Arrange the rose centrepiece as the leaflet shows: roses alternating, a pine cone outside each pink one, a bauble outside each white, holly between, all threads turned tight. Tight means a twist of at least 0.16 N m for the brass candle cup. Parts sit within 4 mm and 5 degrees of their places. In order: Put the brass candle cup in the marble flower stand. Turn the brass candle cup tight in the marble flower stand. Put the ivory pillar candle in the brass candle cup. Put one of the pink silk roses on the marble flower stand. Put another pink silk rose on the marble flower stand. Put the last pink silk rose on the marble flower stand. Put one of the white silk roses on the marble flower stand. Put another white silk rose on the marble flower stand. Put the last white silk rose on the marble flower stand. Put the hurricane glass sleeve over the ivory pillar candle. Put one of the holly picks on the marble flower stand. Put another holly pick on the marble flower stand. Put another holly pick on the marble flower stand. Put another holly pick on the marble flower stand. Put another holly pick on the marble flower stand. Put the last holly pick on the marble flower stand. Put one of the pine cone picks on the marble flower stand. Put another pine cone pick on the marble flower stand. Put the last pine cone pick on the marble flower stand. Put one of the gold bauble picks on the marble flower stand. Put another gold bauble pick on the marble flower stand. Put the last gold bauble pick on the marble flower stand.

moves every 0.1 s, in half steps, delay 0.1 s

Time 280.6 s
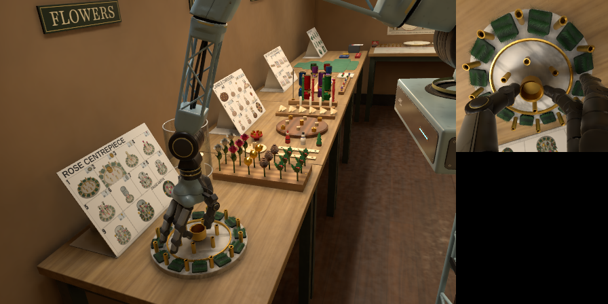C525 R467660465499600500417500445041t500466676i530599675m500530678r470599675e510484457

R501498490500614500500i500496501
R501498490500612500500r500498501
R500498492499612499500i500497501r500498501
R500498492499612499500
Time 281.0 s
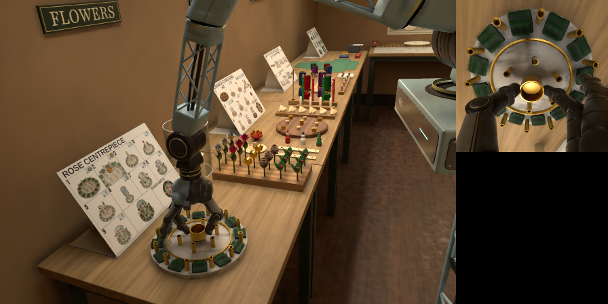C525 R466660465499600501402499521041t500466676i530596676m500531678r470597675e508484447

R497498492500614500500
R497498494500614500500
R497498494499614501500
R496498496499612501500
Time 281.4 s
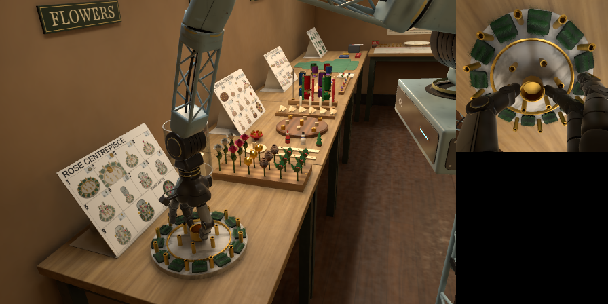C525 R466660465500600500456500590041t500467676i530595676m500532678r470595676e506487434

R497498497500610500500
R497498497500610500500e494524431
R497498497500608500500
R499498499500604500500
